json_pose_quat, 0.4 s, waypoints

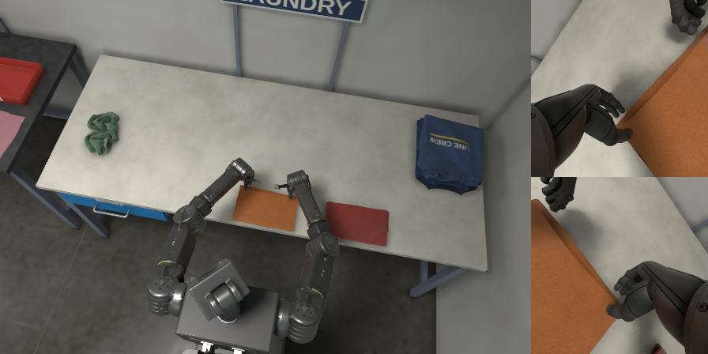R 639 -116 859, -34 -6 -94, 93 16 -34, 27, tips 13 20 105, 18 59 105, 3 59 105, -11 60 103, -23 61 92. L 645 75 858, -34 6 -94, -92 17 34, 28, tips 13 -19 104, 18 -60 105, 4 -60 105, -10 -60 102, -23 -62 92. Base. Camera -108 -108 2467, 45 6 -89, 18 -98 2
{"right": {"position": [0.639, -0.116, 0.859], "rotation": [0.112, -0.634, -0.754, 0.131], "gripper": 0.027, "thumb": [0.013, 0.020, 0.105], "index": [0.018, 0.059, 0.105], "middle": [0.003, 0.059, 0.105], "ring": [-0.011, 0.060, 0.103], "little": [-0.023, 0.061, 0.092]}, "left": {"position": [0.645, 0.075, 0.858], "rotation": [0.111, 0.631, -0.756, -0.134], "gripper": 0.028, "thumb": [0.013, -0.019, 0.104], "index": [0.018, -0.060, 0.105], "middle": [0.004, -0.060, 0.105], "ring": [-0.010, -0.060, 0.102], "little": [-0.023, -0.062, 0.092]}, "base": [0.000, 0.000, 0.000]}

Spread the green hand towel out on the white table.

{"right": {"position": [0.649, -0.115, 0.883], "gripper": 0.049, "thumb": [0.013, 0.008, 0.105], "index": [0.018, 0.070, 0.105], "middle": [0.003, 0.071, 0.105], "ring": [-0.011, 0.071, 0.103], "little": [-0.023, 0.073, 0.092]}, "left": {"position": [0.655, 0.074, 0.882], "rotation": [0.110, 0.631, -0.756, -0.134], "gripper": 0.050, "thumb": [0.013, -0.008, 0.104], "index": [0.018, -0.071, 0.105], "middle": [0.003, -0.071, 0.105], "ring": [-0.010, -0.071, 0.102], "little": [-0.023, -0.072, 0.092]}}
